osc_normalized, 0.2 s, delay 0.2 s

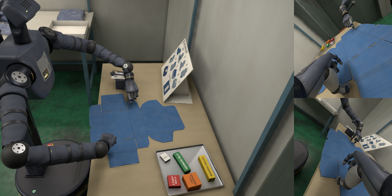R 439 -264 802, 4 24 -97, 13 96 24, 26, tips 15 19 123, 16 75 121, 6 45 63, -10 43 56, -22 42 51. L 550 105 800, 5 -24 -97, -20 95 -24, 43, tips 15 -7 120, 15 -87 121, 6 -43 74, -10 -41 66, -21 -39 60. Base. Camera 574 -1066 1780, 6 78 -63, 100 -4 4

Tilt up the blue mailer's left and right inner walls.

[0.023, 0.041, 0.002, 0.000, 0.000, 0.000, 0.45, 0.000, 0.000, 0.000, 0.000, 0.000, 0.000, 0.000, 0.000, 0.000, 0.000, 0.000, 0.000, 0.000, 0.000, 0.000, -0.019, -0.047, -0.002, 0.000, 0.000, 0.000, 0.07, 0.000, 0.000, 0.000, 0.000, 0.000, 0.000, 0.000, 0.000, 0.000, 0.000, 0.000, 0.000, 0.000, 0.000, 0.000, 0.000, 0.000, 0.000]
